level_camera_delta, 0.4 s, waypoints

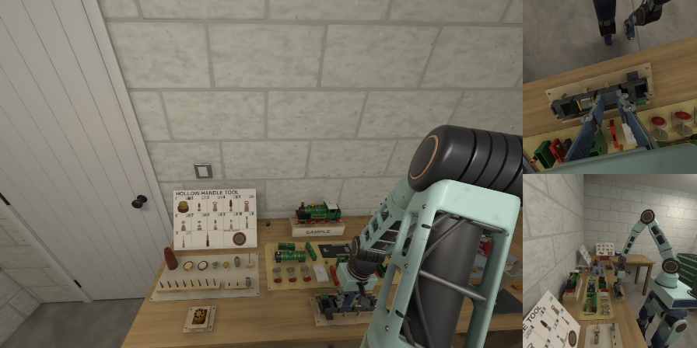R 299 700 331, 0 100 1, -100 0 -5, 26. Base. Camera 759, 0 48 88, 100 0 0

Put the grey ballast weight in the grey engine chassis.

R500503500500500501510
